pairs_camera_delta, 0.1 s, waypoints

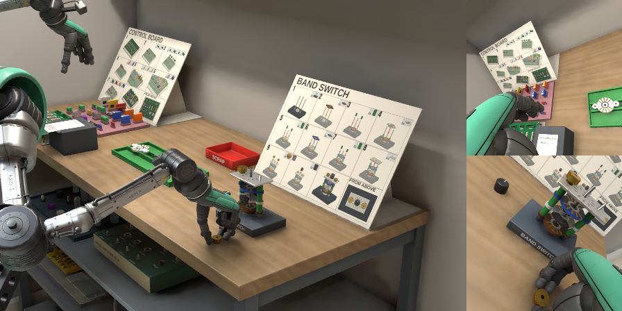R -38 177 1463, -1 94 34, 79 -20 58, 22, tips 14 29 124, 24 66 125, 6 67 124, -10 43 56, -22 41 51. L -425 -248 1824, -1 94 34, -39 31 -87, 96, tips 15 12 123, 21 -106 124, 4 -106 125, -13 -107 122, -28 -104 102. Base. Camera 1525, 1 -94 -34

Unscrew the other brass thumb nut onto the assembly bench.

R: position x=+0 y=+1 z=+0 grip=+3 thumb thumb_x=+1 thumb_y=-2 thumb_z=+0 index index_x=+0 index_y=+1 index_z=+0 ring ring_x=+0 ring_y=-1 ring_z=+2 little little_x=+1 little_y=-3 little_z=+3 | L: position x=+0 y=+0 z=+0 | base forward=+0 left=+1 turn_left=+0.0
